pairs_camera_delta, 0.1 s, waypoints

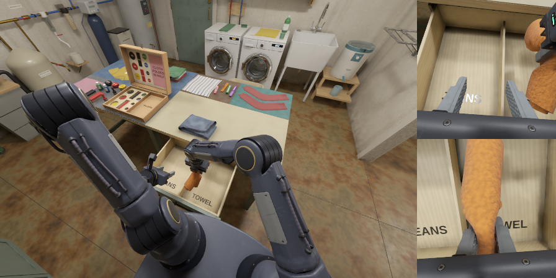R -52 172 809, 3 58 82, 91 31 -26, 22. L -206 159 748, 27 2 96, 92 31 -26, 56. Base. Head 24 50. Camera 1564, 0 -64 -77

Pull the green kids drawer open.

R: position x=+0 y=+0 z=+0 rotation rx=+0.1 ry=+0.0 rz=+0.0 grip=-1 | L: position x=+0 y=+0 z=+0 | base forward=+0 left=+0 turn_left=+0.0 | head pan=-0.3 tilt=+0.1
